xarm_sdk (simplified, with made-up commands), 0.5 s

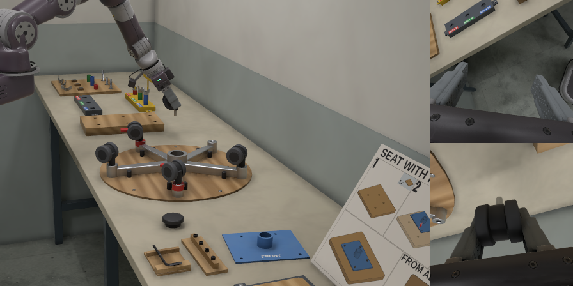R 584 -415 986, 31 -44 -84, 82 57 0, 51. L 437 247 1070, 46 -50 -73, -88 -22 -41, 94. Base. Camera -1292 -1335 1549, 88 36 -32, 39 -92 4
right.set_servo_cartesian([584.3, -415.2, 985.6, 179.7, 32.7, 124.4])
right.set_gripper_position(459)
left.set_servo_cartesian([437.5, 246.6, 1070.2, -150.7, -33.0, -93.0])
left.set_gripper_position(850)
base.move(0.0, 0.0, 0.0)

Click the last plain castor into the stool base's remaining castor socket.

right.set_servo_cartesian([528.4, -530.1, 991.3, 180.2, 32.0, 115.5])
right.set_gripper_position(369)
left.set_servo_cartesian([437.3, 246.5, 1070.2, -150.6, -33.0, -93.0])
base.move(0.1, 0.0, 0.0)
